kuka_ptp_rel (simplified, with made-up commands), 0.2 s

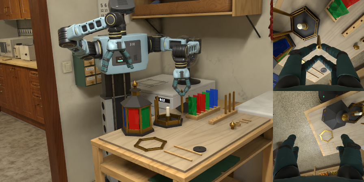R joints 117 39 -97 78 -72 104 130, 524 -219 374, 0 0 -100, 0 100 0, 112, tips 19 -66 131, 19 66 131, -19 66 131, -19 -66 131. L joints 88 30 -86 82 -93 93 114, 533 127 198, 0 1 -100, 47 88 1, 6, tips 19 12 130, 19 -10 131, -19 -5 130, -19 6 130. Torso joints 757. Base. Camera 1912 -742 616, -89 39 -24, 42 91 -6

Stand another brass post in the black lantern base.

R: PTP_REL {A1 0.03, A2 -0.04, A3 0.00, A4 0.00, A5 0.02, A6 0.02, A7 0.05}
L: PTP_REL {A1 -0.32, A2 -6.38, A3 -0.89, A4 -2.60, A5 -0.50, A6 -0.95, A7 11.96}
L: GRIP(0.0)
